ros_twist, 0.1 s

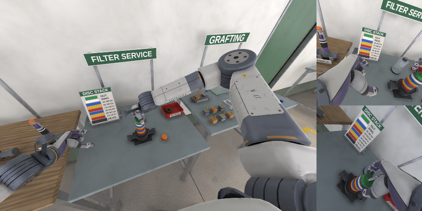R 557 -64 181, -1 -1 -100, 96 27 -1, 49, tips 15 14 124, 24 79 125, 6 79 125, -10 40 66, -22 40 59. L 515 192 193, 26 -72 -64, -94 -33 -1, 49, tips 15 -3 124, 15 -90 126, 6 -43 74, -10 -40 66, -21 -39 60. Base. Camera 129 -29 649, 71 -26 -65, -34 -94 0

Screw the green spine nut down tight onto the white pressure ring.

right_twist: {linear: {x: -0.008, y: 0.001, z: -0.001}, angular: {x: 0.01, y: 0.00, z: 1.29}}
right_gripper: {position: 0.049}
right_thumb: {thumb_x: 0.000, thumb_y: 0.000, thumb_z: 0.000}
right_index: {index_x: 0.000, index_y: 0.000, index_z: 0.000}
right_middle: {middle_x: 0.000, middle_y: 0.000, middle_z: 0.000}
right_ring: {ring_x: 0.000, ring_y: 0.000, ring_z: 0.000}
right_little: {little_x: 0.000, little_y: 0.000, little_z: 0.000}
left_twist: {linear: {x: 0.000, y: 0.000, z: 0.000}, angular: {x: 0.00, y: 0.00, z: 0.00}}
left_gripper: {position: 0.048}
left_thumb: {thumb_x: 0.000, thumb_y: 0.000, thumb_z: 0.000}
left_index: {index_x: 0.000, index_y: 0.000, index_z: 0.000}
left_middle: {middle_x: 0.000, middle_y: 0.000, middle_z: 0.000}
left_ring: {ring_x: 0.000, ring_y: 0.000, ring_z: 0.000}
left_little: {little_x: 0.000, little_y: 0.000, little_z: 0.000}
cmd_vel: {linear: {x: 0.000, y: 0.000}, angular: {z: 0.00}}
